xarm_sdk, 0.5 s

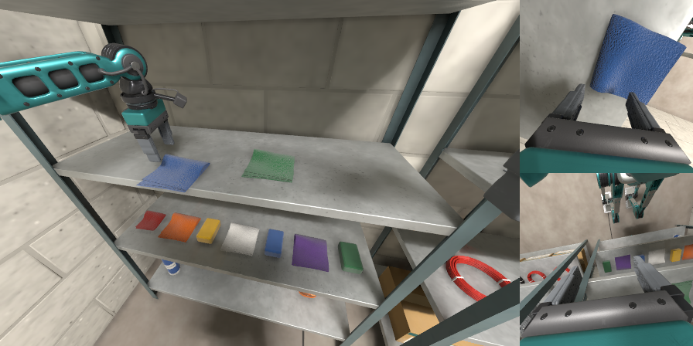R 260 -200 1146, 0 0 -100, 0 100 0, 94. L 503 385 1012, 12 5 -99, -98 -16 -13, 75. Camera 126 18 1233, 81 17 -57, 21 -98 0
right.set_servo_cartesian([260.2, -200.0, 1145.5, 180.0, 0.1, -180.0])
right.set_gripper_position(850)
left.set_servo_cartesian([503.1, 384.8, 1012.3, -172.6, 1.7, -80.6])
left.set_gripper_position(678)

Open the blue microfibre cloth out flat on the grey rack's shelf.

right.set_servo_cartesian([260.2, -199.8, 1145.4, 180.0, 0.0, -180.0])
left.set_servo_cartesian([513.5, 394.1, 984.3, -179.9, 0.1, -90.3])
